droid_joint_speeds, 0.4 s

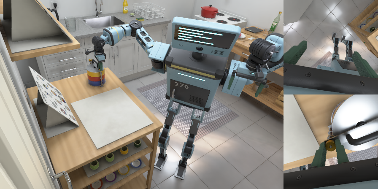R joints 83 133 -73 106 -72 80 12, 140 -673 171, 0 1 -100, -62 -78 -1, 23. L joints 18 140 40 105 147 -97 40, 341 265 435, 0 0 -100, 0 -100 0, 110. Torso joints 440. Base. Camera 1235 118 970, -73 -29 -62, -41 91 6

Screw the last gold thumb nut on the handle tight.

[-0.26, 0.05, 0.04, -0.02, 0.16, -0.18, 2.00, 1.00, 0.00, 0.00, 0.00, -0.01, 0.00, -0.01, 0.00, 0.00, -0.002, 0.000, 0.000, 0.000]
